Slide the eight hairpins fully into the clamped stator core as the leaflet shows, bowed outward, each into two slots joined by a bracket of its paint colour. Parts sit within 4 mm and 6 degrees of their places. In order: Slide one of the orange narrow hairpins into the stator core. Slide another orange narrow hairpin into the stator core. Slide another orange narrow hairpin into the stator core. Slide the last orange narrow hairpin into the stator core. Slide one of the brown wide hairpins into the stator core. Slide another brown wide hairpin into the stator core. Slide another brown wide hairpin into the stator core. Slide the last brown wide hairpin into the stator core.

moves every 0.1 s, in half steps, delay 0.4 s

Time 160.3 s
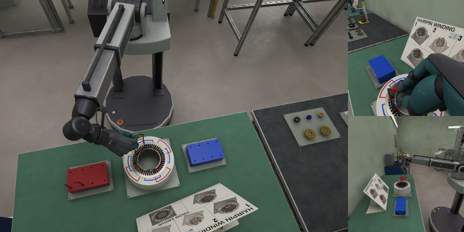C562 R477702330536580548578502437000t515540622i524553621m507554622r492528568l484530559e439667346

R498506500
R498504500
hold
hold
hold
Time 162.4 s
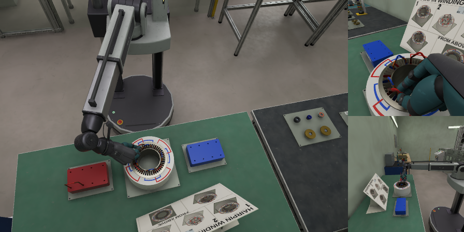C562 R477730330536580548578502437000t515540622i524553621m507554622r492528568l484530559e439691346

Rt500499500m500501500r500500499l501500500
Rr500500499l501500499
R500498500t500500499i500501500m500501499r500500499
R500494500m500502500
R500482498t500496500i500505501m500505500r500500501l500500501
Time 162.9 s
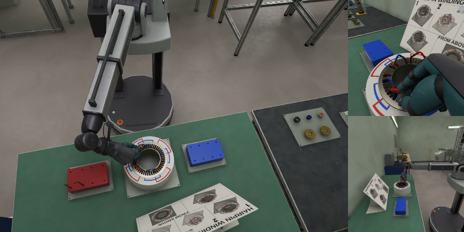C562 R477730330536580547578502437001t515538622i524554621m507554623r492528568l484530560e439691346

R498468498t500492500i500509501m500508500r499501504l500500502
R494452496498502502500t500489500i500512501m499510500r499502505l499501507
R486442491494504506500t500489500i500512500m499511500r499502505
R467444480481508515500t500493500i500508500r500502505
R449456471471512524500l500501502
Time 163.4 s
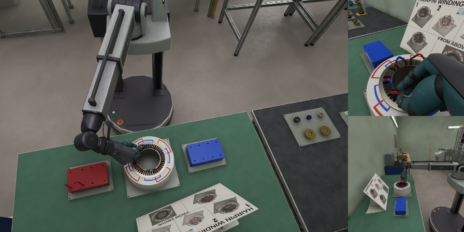C562 R477726330536580547578502437011t515534622i524559622m507560622r492528570l483530560e439688346

R438474465466514530500r500501503l500501505
R432490460464516534500i500500501l500501505
R430498458464516536500
R428498458464516538500
R430500458466516540500
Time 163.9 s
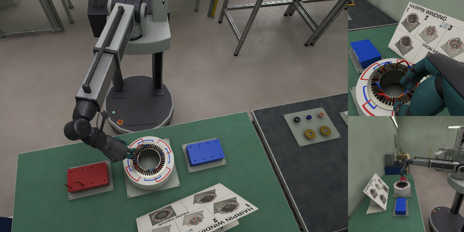C562 R467714324525593528571502430032t515524621i524571622m506571622r491531577l482531567e436672351

R430502456466516542500
R432504456468516542500
R432506456468516542500
R434510456470514542500
R438514461474514541500
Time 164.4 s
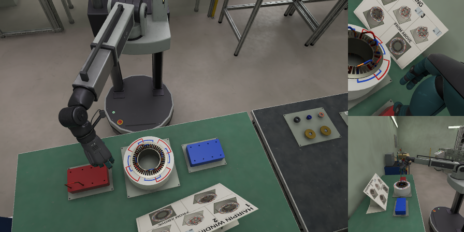C562 R447714311493600496559501419033t515524621i524571623m506571622r491532579l482532570e435667358

R446520465478512537500
R456524470482508529500
R467526476489504517500
R475526483495502510500
R486516491
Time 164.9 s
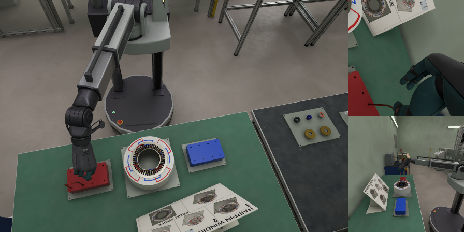C562 R428716300457587476548499412033t515524621i524571623m506571622r491532579l482532570e438674359

hold
R500502500
hold
hold
hold
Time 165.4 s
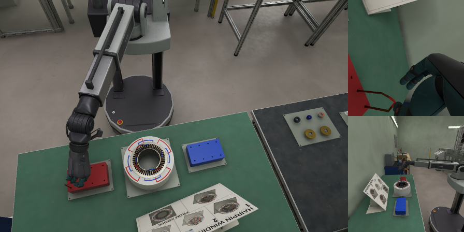C562 R423721296449582473546499411033t515524621i524571623m506571622r491532579l482532570e437679358

R490512493500502500500t500503501i500493500m500498501
R481526487t500504500i500492499m500496500
R477532485t500505500i500491499m500495500
R479532487500500498500t500505500i500494499m500495500
R483528489m500495500
R486520491t500504500i500498500m500495500
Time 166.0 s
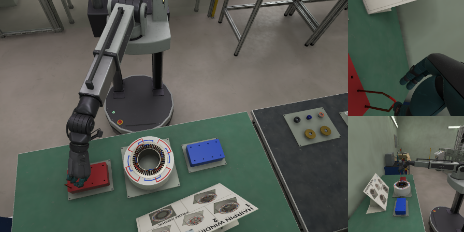C562 R421723296449582473545499411029t515525622i524567623m506570623r491532579l482532570e435682356

R492510496t500504500m500495500
Rt500505500i500499500m500495500
Rt500505500i500496499m500495500
Rt500504500i500495499m500495500
Rt500505500m500495500
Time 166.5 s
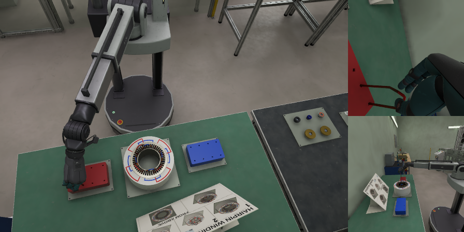C562 R417729293450582473545499411014t515531622i524560622m506562623r491532579l482532570e431687354

Rt500505500i500496499m500495500
Rt500505500
Rt500504498m500498499
Rt501511495i498495499m499496497r500499496l500500498
Rt502517491i498492497m499492495l501499496
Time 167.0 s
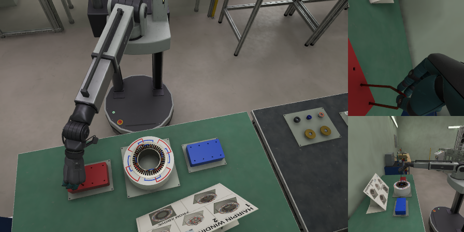C562 R417730293450582473545499411001t515538622i524555621m506554623r491532579l482532570e431687354

Rt502517492i498492497r500499496
Rt502517493i498491497m499492496r500499496l502500496
Rr500499496l502500496
Rr500499496l501500496
Rt502517492r500499496l500499496
Rr500499496l500499496
Rr500499496l501499501
Ri498493497
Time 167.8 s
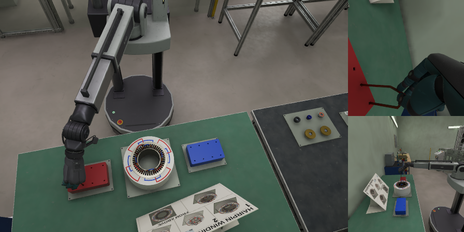C562 R417730293450582473545499411000t515540622i524553621m505552622r492530572l484531562e431687354

hold
Rr500500498l501500503
hold
Rl501500503
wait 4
R500478500
R500454500
R500430498
R498414498
R498394498500490500500
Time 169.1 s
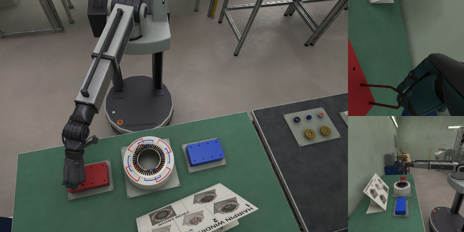C562 R417728293450582473545499411000t515540622i524553621m505552622r492529570l484529561e431686354

R500384502500478500500
R512392509500464500500
R529410518500450500500
R552444531500442500500
R574476540500442500500
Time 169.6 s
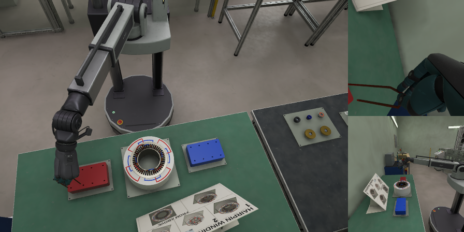C562 R417703293452582469552499415000t515540622i524553621m505552622r492529570l484529561e429665354

R586494545500442498500
R588500547502440498500
R586502545502440498500
R586502545502442498500
R586504545502442498500
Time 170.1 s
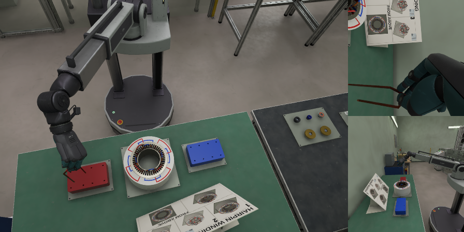C562 R433690301471581449587499450000t515540622i524553621m505552622r492529570l484529561e427653361

R586504543502442498500
R588504543502440498500
R588502543502440498500
R588502543502440498500
R586502543502442498500
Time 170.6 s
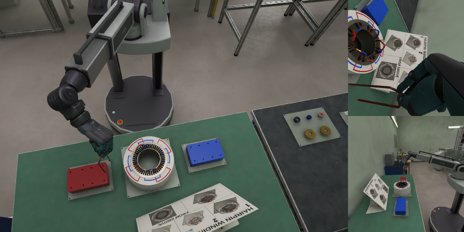C562 R457690313501582442600500501000t515540622i524553621m505552622r492529570l484529561e433653362

R588504541502442498500
R588504541502442500500
R586502539502442500500
R580504536502448498500
R566520530502460498500
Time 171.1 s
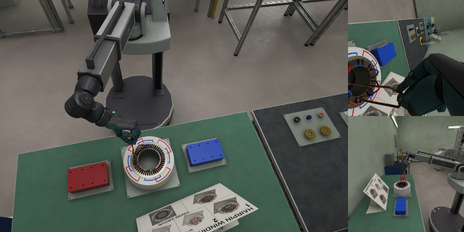C562 R481690325530581451585500552000t515540622i524553621m505552622r492529570l484529561e446653357

R549534523502472500500
R529540514500484500500
R512536505
R504522502502498498500
R500508500
